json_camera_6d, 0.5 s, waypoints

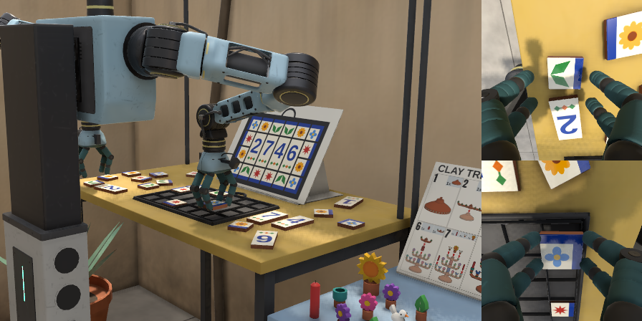R -68 106 1555, 0 98 19, -73 12 -67, 45, tips 19 -30 131, 19 31 131, -19 30 131, -19 -31 131. L -471 34 1925, 0 98 18, 76 -12 64, 61, tips 19 39 131, 19 -39 131, -19 -38 131, -19 38 131. Base. Camera 442, 1 -98 -19
{"right": {"position": [-0.068, 0.106, 1.555], "rotation": [0.680, 0.138, -0.720, -0.733, 0.124, -0.669], "gripper": 0.045, "thumb": [0.019, -0.030, 0.131], "index": [0.019, 0.031, 0.131], "middle": [-0.019, 0.030, 0.131], "ring": [-0.019, -0.031, 0.131]}, "left": {"position": [-0.471, 0.034, 1.925], "rotation": [-0.648, -0.139, 0.748, 0.761, -0.119, 0.637], "gripper": 0.061, "thumb": [0.019, 0.039, 0.131], "index": [0.019, -0.039, 0.131], "middle": [-0.019, -0.038, 0.131], "ring": [-0.019, 0.038, 0.131]}, "base": [0.000, 0.000, 0.000]}

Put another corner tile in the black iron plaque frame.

{"right": {"position": [-0.071, 0.107, 1.556], "rotation": [0.681, 0.144, -0.718, -0.732, 0.122, -0.670], "gripper": 0.030, "thumb": [0.019, -0.022, 0.129], "index": [0.019, 0.015, 0.127], "middle": [-0.019, 0.015, 0.127], "ring": [-0.019, -0.017, 0.127]}, "left": {"position": [-0.474, 0.034, 1.927], "rotation": [-0.648, -0.145, 0.747, 0.761, -0.119, 0.637], "gripper": 0.062, "thumb": [0.019, 0.040, 0.131], "index": [0.019, -0.039, 0.131], "middle": [-0.019, -0.039, 0.131], "ring": [-0.019, 0.039, 0.131]}, "base": [-0.001, 0.000, 0.000]}
